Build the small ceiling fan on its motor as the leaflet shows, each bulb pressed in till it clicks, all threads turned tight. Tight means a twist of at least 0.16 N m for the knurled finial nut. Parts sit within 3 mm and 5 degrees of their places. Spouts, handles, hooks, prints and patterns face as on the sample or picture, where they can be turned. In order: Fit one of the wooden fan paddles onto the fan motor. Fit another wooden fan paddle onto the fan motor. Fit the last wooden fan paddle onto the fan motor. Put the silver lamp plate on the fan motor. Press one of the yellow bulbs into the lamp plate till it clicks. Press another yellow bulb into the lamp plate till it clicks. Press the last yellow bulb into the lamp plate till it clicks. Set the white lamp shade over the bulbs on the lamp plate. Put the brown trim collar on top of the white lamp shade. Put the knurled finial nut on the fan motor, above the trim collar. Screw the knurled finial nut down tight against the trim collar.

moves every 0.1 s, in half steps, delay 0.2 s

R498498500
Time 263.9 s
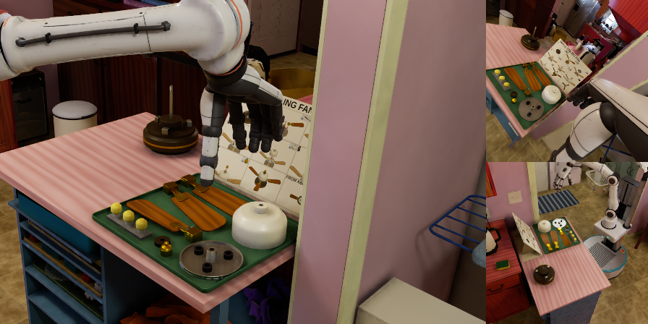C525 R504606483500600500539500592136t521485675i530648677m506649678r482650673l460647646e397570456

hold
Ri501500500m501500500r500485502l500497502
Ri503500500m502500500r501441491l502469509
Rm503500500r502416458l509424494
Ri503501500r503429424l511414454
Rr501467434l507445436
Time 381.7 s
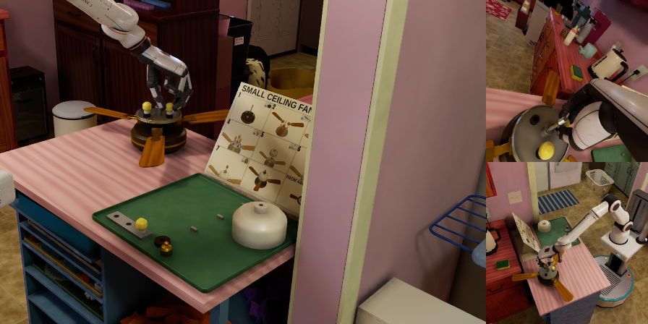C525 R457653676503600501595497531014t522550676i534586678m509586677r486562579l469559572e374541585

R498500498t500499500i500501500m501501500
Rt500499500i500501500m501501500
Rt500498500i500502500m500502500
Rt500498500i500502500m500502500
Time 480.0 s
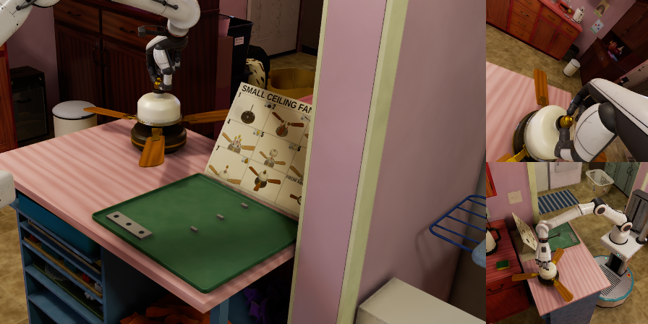C525 R451643681502600500449501586017t524540655i524593657m509562605r486557594l470555584e395556587

R496500500498466502500
R496502500498484502500i501496500
R496500498498502502500t500497500i501499499
R498500498498518502500t500500499i501497498m500500499r500500499l500500499
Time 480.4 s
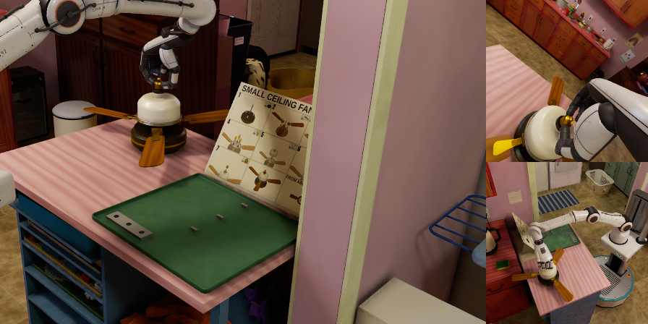C525 R450643681501600501420501561010t525544655i525589657m509562605r486557594l470555584e403573595

R498498496500536500500t500502498i500495497m500500495r500500496l500500497
R500498496500554500500t500505498i500494497l501500496
R500496496502564500500m500500495r500500496l501501496
R500496496502570498500t501505498i501494498m500500496r500500496l501501496
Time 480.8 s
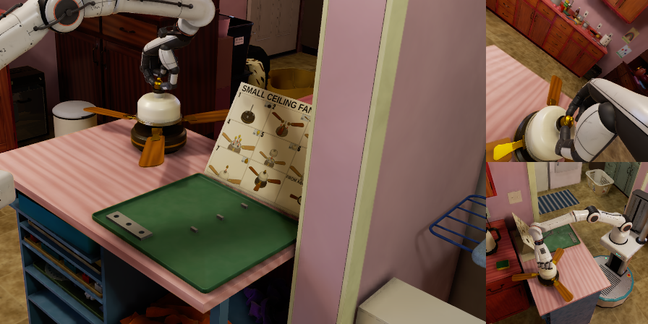C525 R450643681500600499433501575010t524543654i525587656m509562602r486557592l470556582e399562591

R501496494502576496500t501505499m500500496r500500496
R501496494502578496500m500500496r500501496l500501497
R501496494502572498500m500500496r500501496l500501497
R498496496502560496500m500500496r499501496l500501497
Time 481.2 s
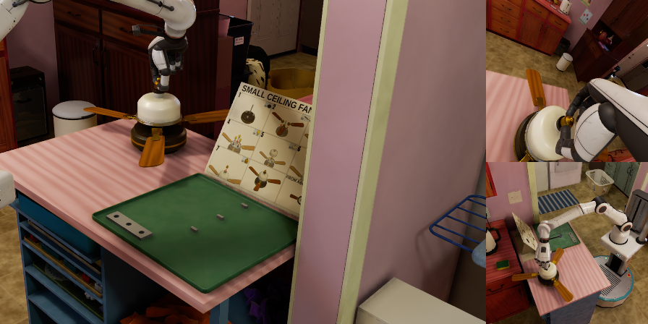C525 R450643681499600499482501598009t524544654i525586656m509562597r486557587l470557578e388546582

R498496496500552496500m500500496r499501496l500501497
R498496496500548498500m500501496r499501497l500501497
R498498496500546498500
R498498496500542496500m500501498r500502498l500501499
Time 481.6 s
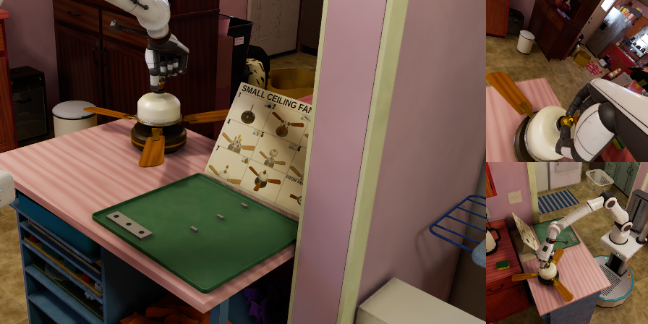C525 R451643681499600500523500597009t525544654i525586656m509562592r486558583l470558575e381540579

R498498496498538496500
R498496496498536498500
R498498496500536498500t500504498r500502499
R498498496500536498500
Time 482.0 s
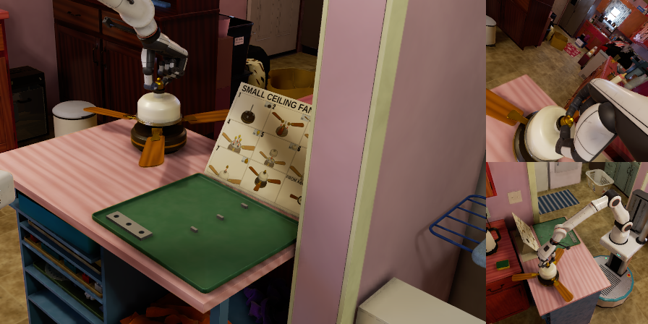C525 R451643681500600500556500583009t525545654i525586656m509564589r486560580l469559572e374537577

R498498496500538498500
R498498496498540498500
R498496496498542500500
R498498496498542500500
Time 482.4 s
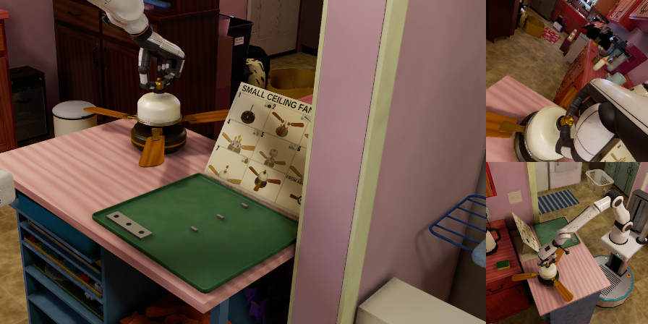C525 R450643681500600501574500567009t525544654i525586656m509564589r486561579l469559572e372536578

R498498496498542498500
R496496496498554498500
R496498496498574498500
R498498498498584498500
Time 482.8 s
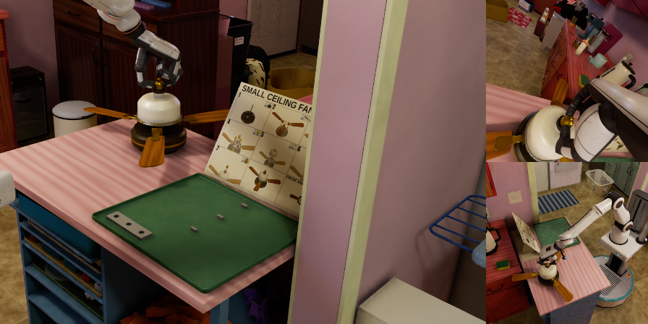C525 R450643680500600500593500536009t525544654i525586656m509564589r486561579l469559572e370538583

R496498498498584500500
R496498498498584500500
R496498498498580500500
R498498498498572500500
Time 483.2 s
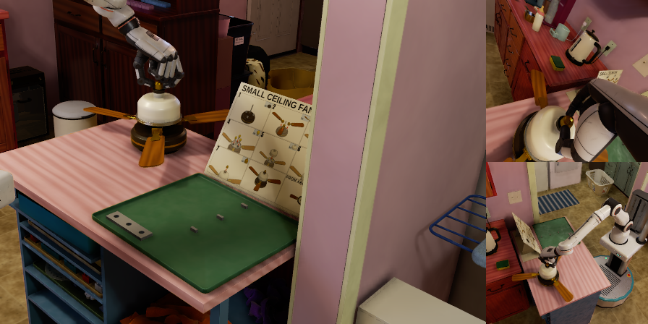C525 R450643680500600501597500474010t525544654i525586656m509564589r486561579l469559572e372549597

R498498498498566502500
R498498498498558502500
R498498498498546502500
R498498498500528502500
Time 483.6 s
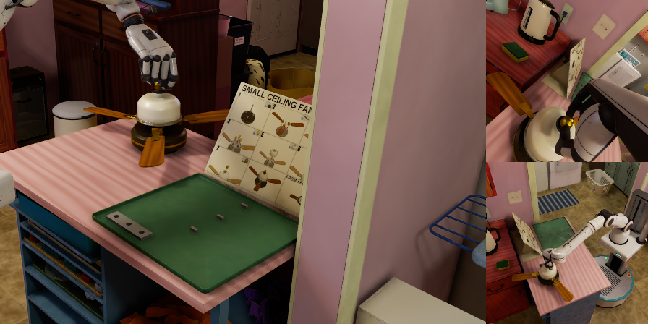C525 R450643680502600501569499427010t525543654i525585656m509564589r486561579l469559572e377566609

R498498498
hold
hold
Rt500504499i501496499
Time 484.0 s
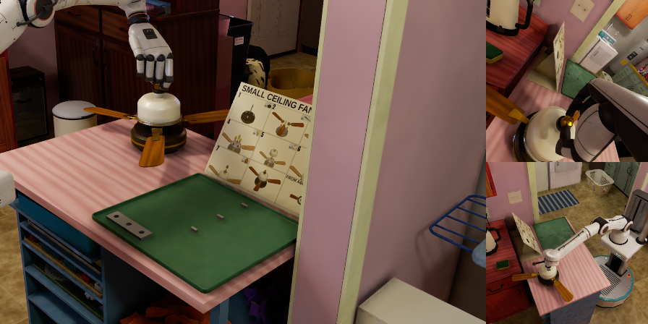C525 R449643680501600500555500416010t524544654i525586656m509564589r486561579l469559572e379572612

Rt500501500i500499500
Rt500499500i500501500
R498498498500496500500t500499500
R498498498500484500500t500498499i500502499
R500496496500470500500t500497500i500502500
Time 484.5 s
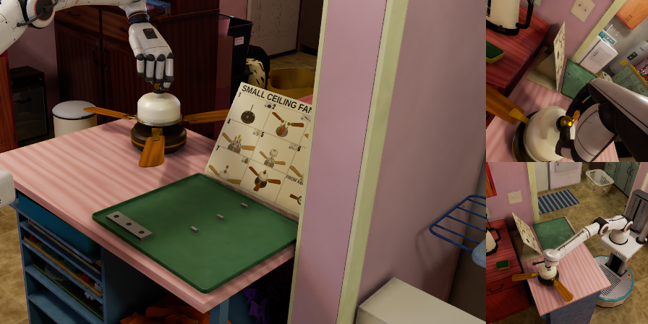C525 R449643680501600500556500417012t524542655i525587657m509564589r486561579l469559572e379572612

R502494496500454500500t500496500i499506500m500499503r500499502l500499502
R502496498500440500500t500498500m500499508r500496505l501497504
R498496498502432500500m500499508r500495507l502496506
R498496498502426498500t500501500m500500509r500498508l501498507
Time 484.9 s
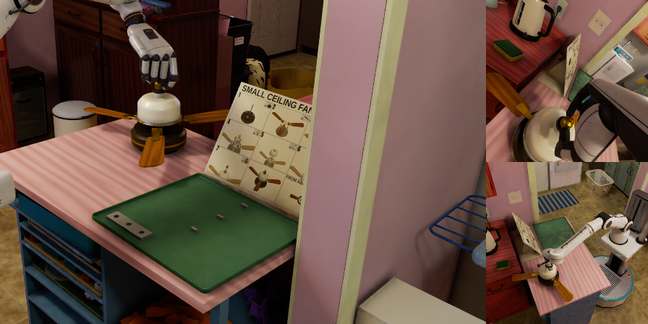C525 R450643680500600499576499435017t524539654i525591656m509563591r486561581l469559573e376563607

R500496496502420498500m499500508r500500506
R502496498502416500500m499500507r500500503l500500503
R502496498502414500500r500500503l500500503
R500496498504418500500m500500502r500500503
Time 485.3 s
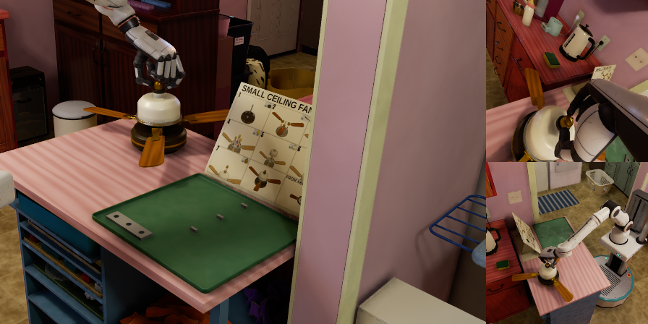C525 R450643680500600499600500497017t524540654i524594656m509562603r486557590l469556581e370543591

R500496498504432500500r500500503l501500503
R502496498504448500500
R502496498504456500500
R500496498504458500500
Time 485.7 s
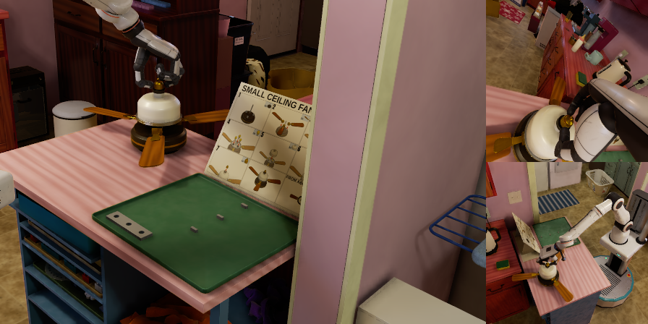C525 R450643680500600499590500544017t524540654i524594656m509562605r486557593l470556584e370538582

R500496498502458500500
R502498498502462500500
R502498498502462500500
R502498498502462500500
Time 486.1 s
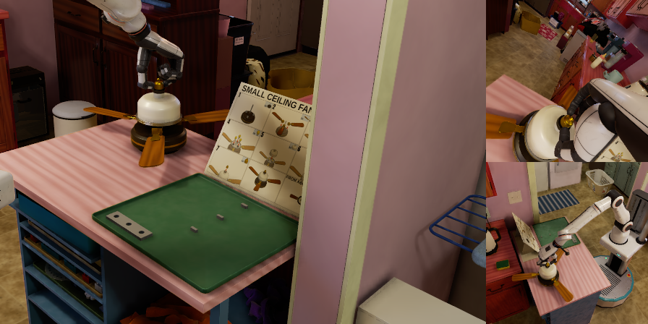C525 R450643681501600499569500572017t524540654i524594656m509562605r486557593l470555585e372536578

R500496500502462500500
R500498498502464502500
R500498500502462502500
R502498500502456502500
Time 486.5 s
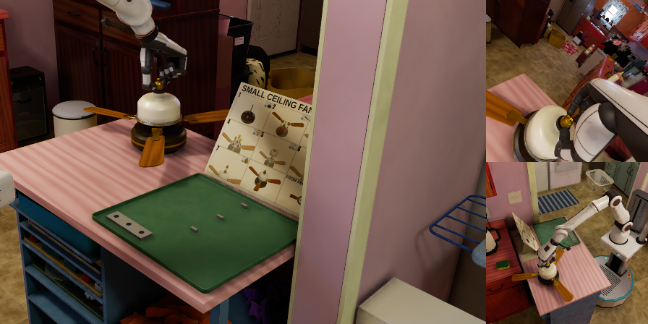C525 R450643680501600499549500587017t524540654i524594656m509562605r486557593l470555585e375537577

R500496500502452502500
R500498500502452502500
R500498500502448502500
R498500500500436502500
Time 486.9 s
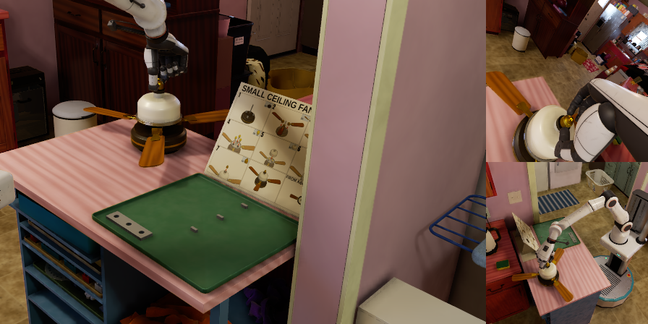C525 R451643681501600499518500598017t524540654i524594656m509562605r486557593l470555585e380540578

R498498500500424502500
R500498500500422502500
R500500500500430504500
R498500500500434504500
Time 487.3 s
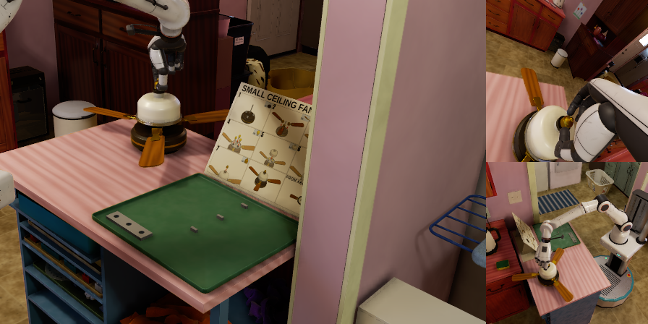C525 R451643681502600500461501592017t524540654i524594656m509562605r486557593l470555585e392552585

R498500498500438502500t500504500i500496500
R496500498498450502500t500505500i501495500
R496500498498468504500i501495500
R496500498498484504500i501495500
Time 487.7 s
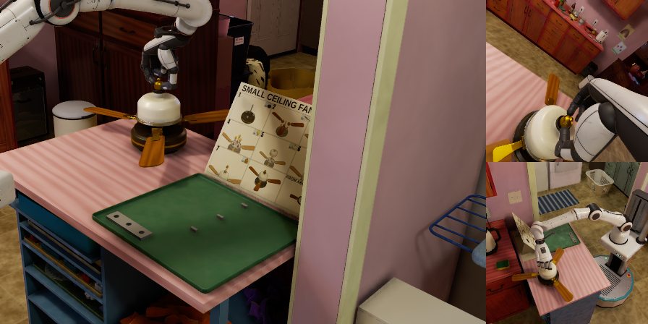C525 R450643681502600501427501568014t524542654i524592657m509562605r486557593l470555585e400565592

R498500498498502502500t500498500i500499499
R498500498500520500500t500500499i500497498m500500498r500500498l500500498
R498500498500536500500t500503498i500496497m500500495r500500496l501500496
R500498496500552500500r500500496
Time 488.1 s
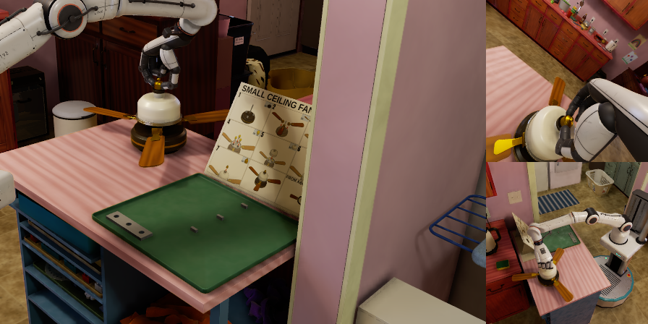C525 R450643681501600500424501565011t524543654i525589656m509562605r486557593l470555584e402570594

R500496496502564500500t501505499i501495499m500500495r500500496l501501496
R500496496502570498500m500500496r500500496l501501496
R500496496502574498500m500500496r500500496
R500496496502580496500t501505499i501495499m500500496r499501496l500501497
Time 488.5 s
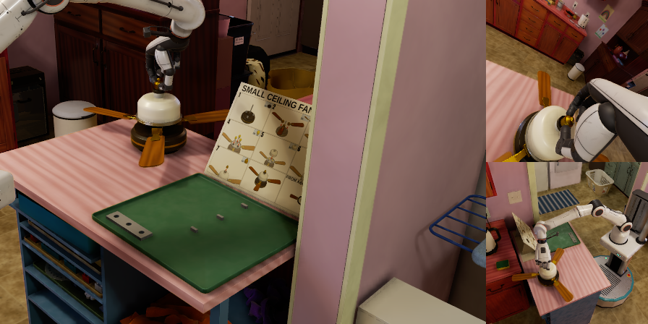C525 R450643681499600499460501592009t524545654i525587656m509562598r486557588l471556579e394554586

R500496496500572496500i500495498m500500496r499501496l500500497
R498496496500560496500m500500496r499501496l500501497
R498498496500552496500m500500496r500501497l500501497
R498498496500550496500
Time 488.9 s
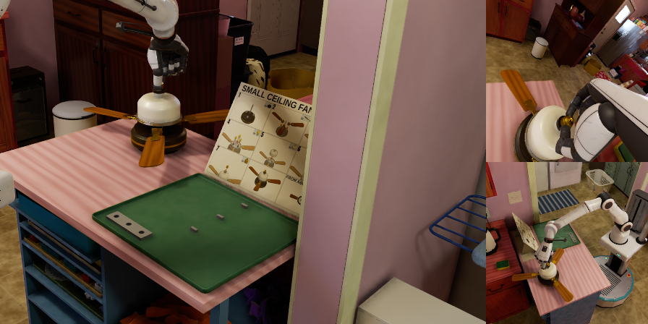C525 R451643681499600499513501599008t525545654i525587656m509562593r486557583l470557575e383542579

R500498496500546498500t500505498i501494498m500502498r500502498l500501498
R498498496500542498500
R498498496500538498500
R498498496500536498500m500500499r499502499
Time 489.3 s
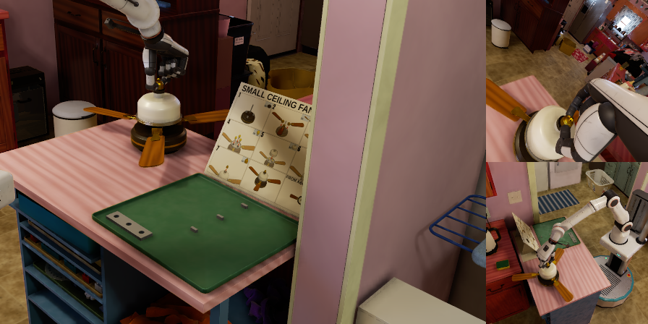C525 R451643681499600500543500590009t525545654i525587656m509563590r486559580l469559573e378538578

R498498496498536498500
R498498498498536498500
R498498496500538498500
R498498496500540500500
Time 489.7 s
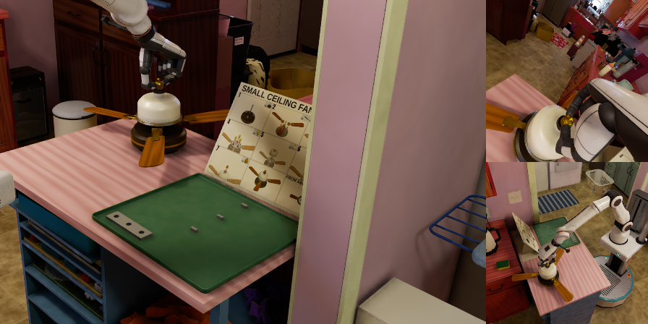C525 R450643681500600500566500575009t525545654i525587656m509564589r486561579l469559572e374537578

R498498496498542500500
R498498498498542498500
R498498496500542498500
R498498496500554500500
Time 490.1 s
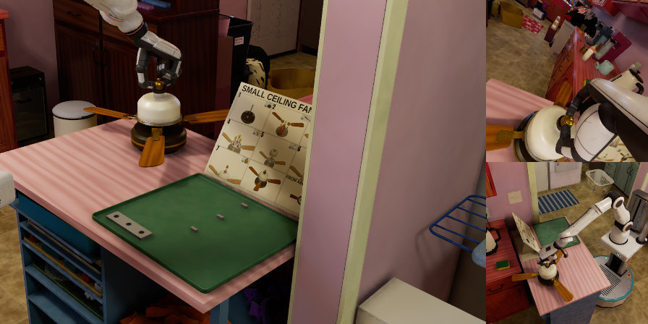C525 R450643680500600500588500548009t524545654i525587656m509564589r485561579l469559572e370537581

R498498496498572500500
R498498498498582500500
R498498498498586500500
R498498498498584500500
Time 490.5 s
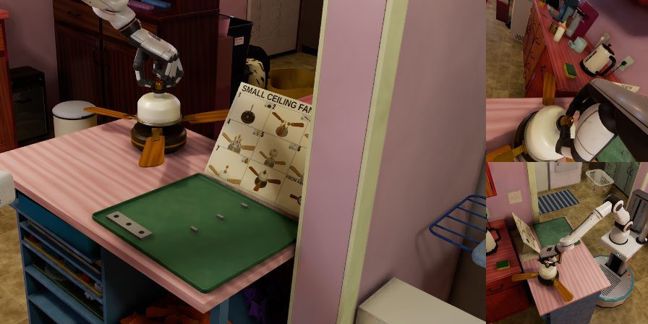C525 R450643680500600501600500498009t525544654i525586656m509564589r485561579l469559572e370542589

R498498498498578500500
R498498498498570502500
R498498498498568502500
R498498498498560502500
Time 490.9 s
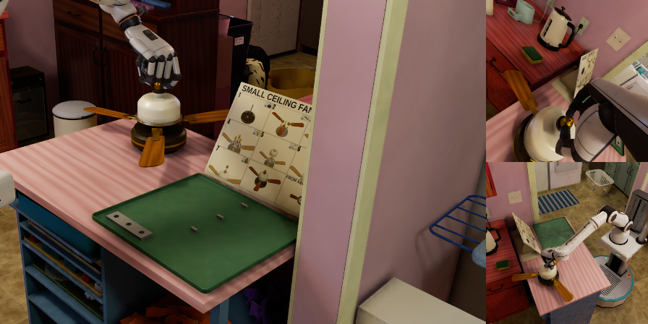C525 R450643680502600501581499442010t524544655i525586656m509564589r485561579l469559572e374556603

R498500498500544502500
R498500498500526502500
R498498498500510502500
hold
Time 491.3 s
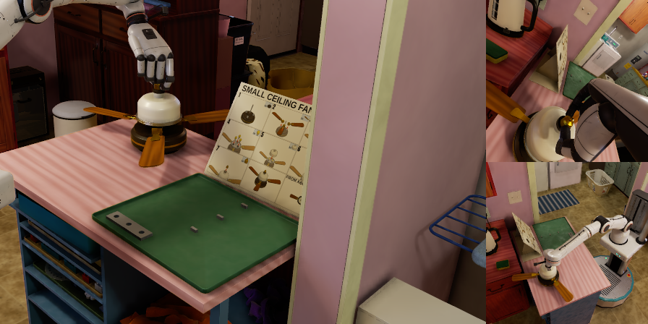C525 R449643680502600500557499418009t524544654i525586656m509564589r485561579l469559572e378569611

R498498496500500502500
hold
Ri501496498l500501500
Rt500503499i500498499
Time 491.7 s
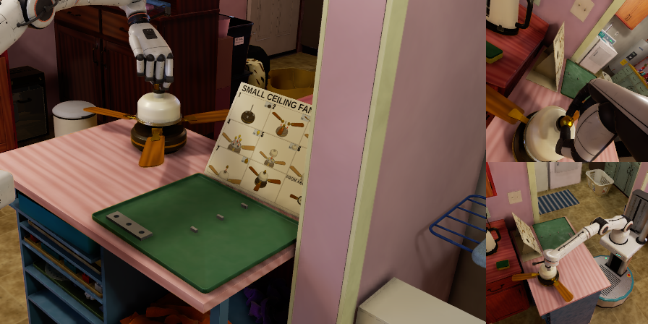C525 R449643680501600500555499416009t524544654i525586656m509564589r485561579l469559572e379573612

R500498498500498500500t500499500i500500501l500499500
Ri500501500l500499500
Rt500498500i500502500
R498498498500490500500t500498500i500502500l501500500
R498496496500476500500t500497500i500503500
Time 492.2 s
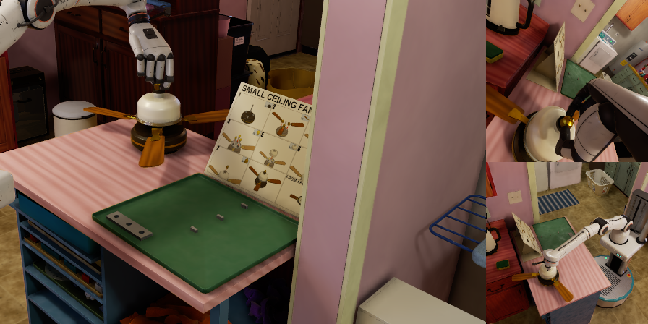C525 R449643680501600500555499417012t524542655i525587657m509564589r485561579l468559572e379573613

R500496496502460500500t500497500i499505500m500499507r500499502l501500502
R500496496502444500500t500499500m500497510r500497509l501497508
R500496496500436500500m500499512r500498506l501498506
R500496498502428498500m500500509r500499504l502497505
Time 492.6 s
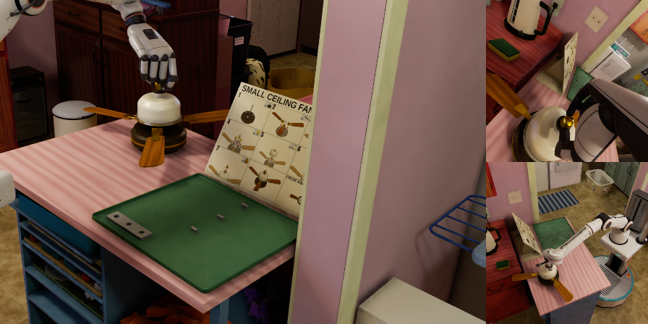C525 R450643680500600500573500431016t524539654i525592656m509563593r485560581l468559573e377564608

R500498498502422498500m500501506r501498505l502498504
R500496498502418500500
R500496498502414500500m500500502r500498504
R500496498504412500500r500500503l500501502
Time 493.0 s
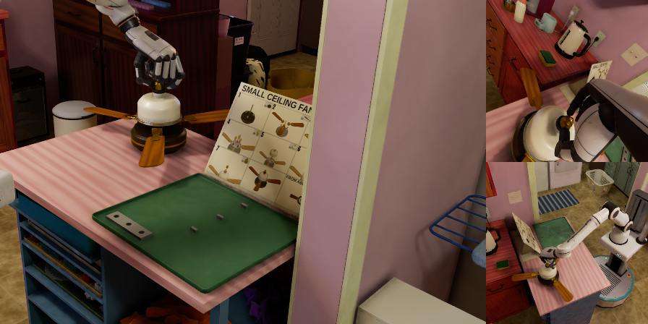C525 R450643680500600499599500489017t524540655i524593657m509562604r486557590l470554582e371545592

R500496498504426500500
R502496498504442498500r500501502
R502498498502454500500l500501501
R500496498502458500500
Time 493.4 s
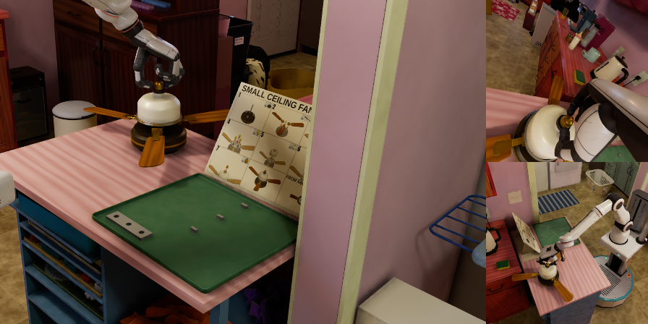C525 R450643680501600499590500544016t524540655i524593657m509562605r486557593l470555584e370537582

R502496498504458500500
R500496498502460500500
R502498498502462500500
R502498500502462502500
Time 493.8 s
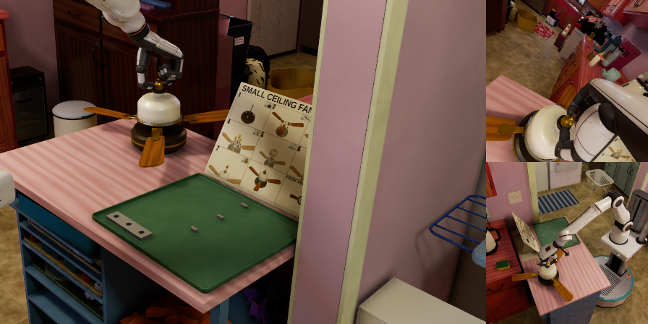C525 R450643680501600499572500570016t524540655i524593657m509562605r486557594l470556585e372536578

R502498498502464502500
R500496500502464500500
R500498500502464500500
R500498500502458502500
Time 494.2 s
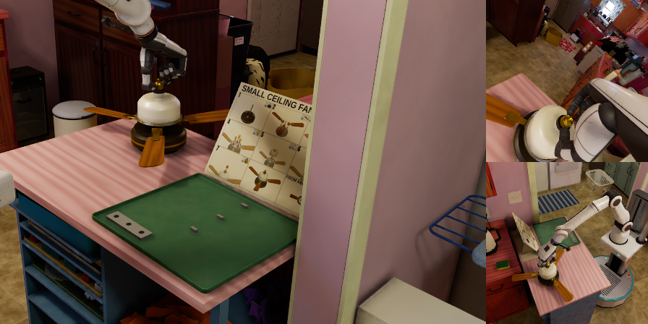C525 R450643680501600499549500587016t524540655i524593657m509562605r486557594l470556585e375537577

R500498500502454502500
R500496500502452502500
R498498500502450502500
R500500500502442502500
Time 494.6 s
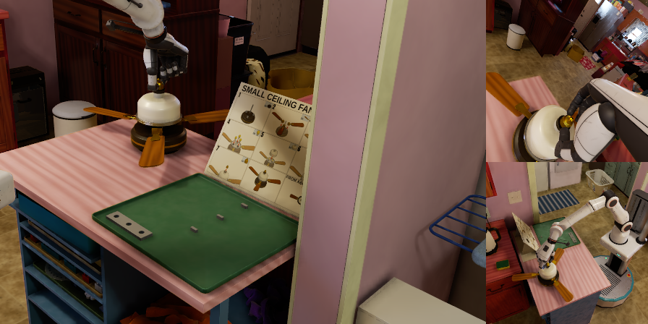C525 R451643681502600499518500598016t524540655i524593657m509562605r486557594l470556585e381540578

R500500500500430502500
R498500500500424504500
R498498500500424504500
R498500498500428502500
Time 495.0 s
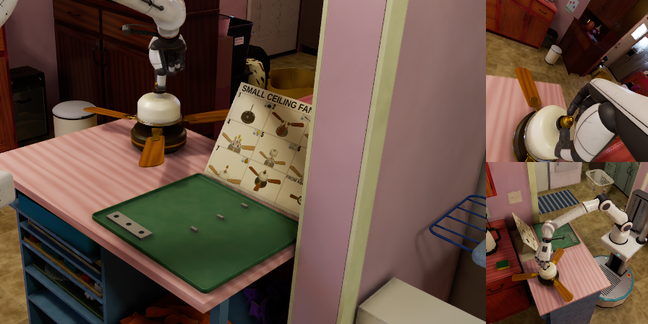C525 R450643681502600500468501595016t524540655i524593657m509562605r486557594l470556585e391550584

R498500498498432502500t500502500i500498500
R498500498498446504500t500505500i501495500
R496500498498460504500
R496500498498478502500i501495500
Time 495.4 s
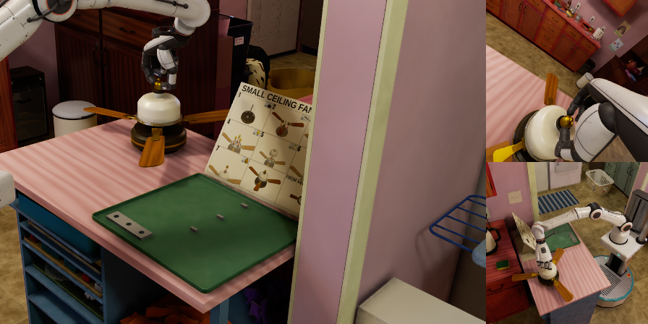C525 R450643681502600501429501571015t524541654i524593657m509562605r486557594l470556585e399563591

R496502498498494502500t500502500i500499500
R496502498498514502500t500499499i500498499
R498500498498530502500t500501499i500497498m500500497r500501497l500500497
R498498498500546500500t501503498i501495497m500499495r500500496l501501496
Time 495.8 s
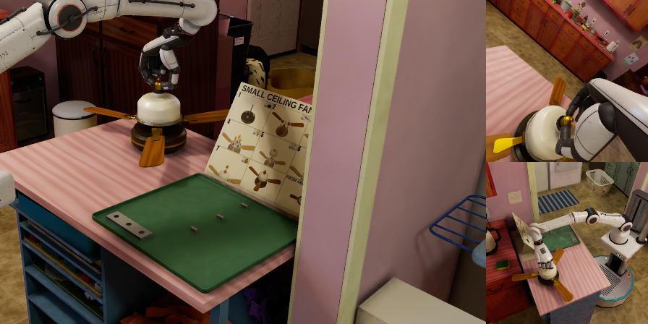C525 R450643681501600500421501561010t524544655i525589657m509562605r486557594l470556585e403573595

R500498496502560500500r500500496
R500496496502568498500t501506499i501495499m500500495r499500496l501501496
R500496496502574498500t501505499m500500495r499500496
R500496496502578498500r500500496l501501497
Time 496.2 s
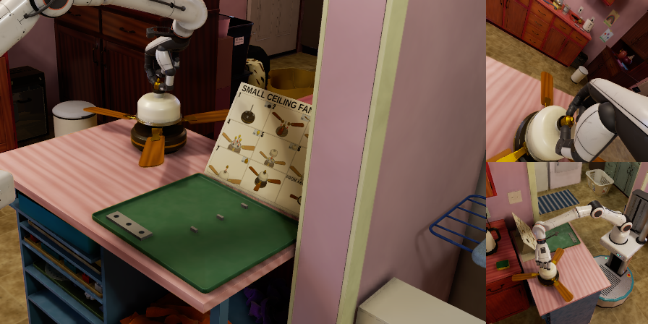C525 R450644681500600499456501590009t524544654i526587655m509561600r486557589l470557580e395555587

R498496496500578496500t500505498i500495498m500500496r500501496l500501497
R498496496500564496500m500500496r500501496l500501497
R498496496502552496500m500500496r500501496l500501497
R500498496500550496500t501505498m500501496r500501496l500501497
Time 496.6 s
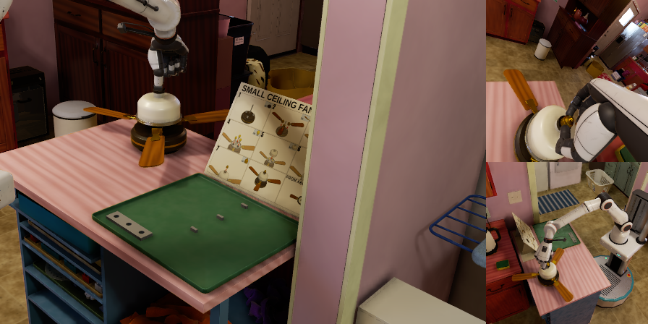C525 R450643681499600499509501600008t524544654i525587656m509561594r486558584l469558576e384543580

R498498496500548498500
R498498496500542498500m500502498r499502498l500501498
R498498496500538498500
R498496496498536498500
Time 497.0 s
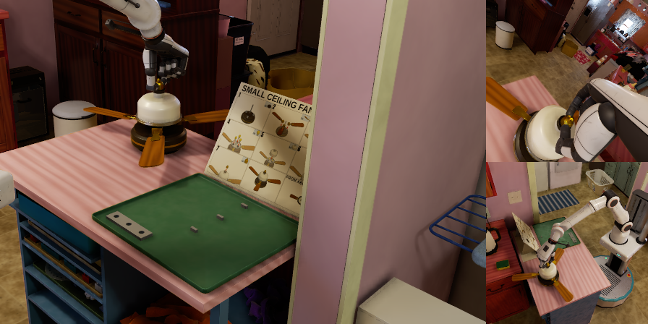C525 R451643681499600500544500590009t525545654i525587656m509563590r486559580l469559573e377538577

R498498496498536498500
R498498496498536498500
R498498496500536498500
R498498496500540498500
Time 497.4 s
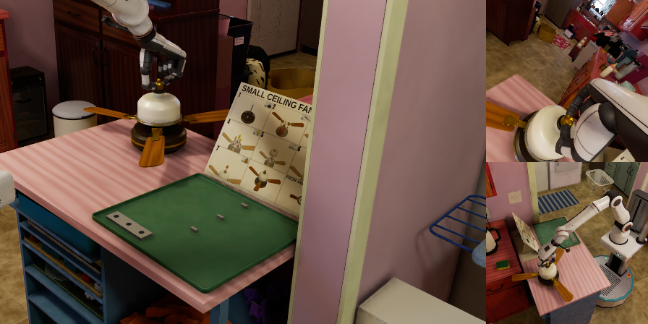C525 R450643680500600500567500574009t525545654i525587656m509563589r486560580l469560572e373537578

R498496496498540500500
R498498498498542500500
R498498498498542498500
R498498496498548498500
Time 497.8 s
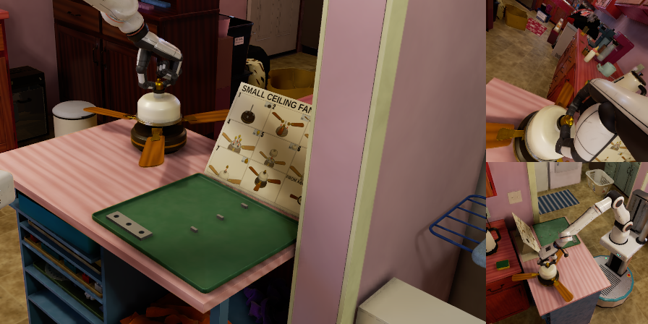C525 R450643680499600501584500554009t525545654i525587656m509563589r486560580l469560572e371537579

R498498496498564500500
R498498496498580500500
R498498498498586500500
R498498498498586500500
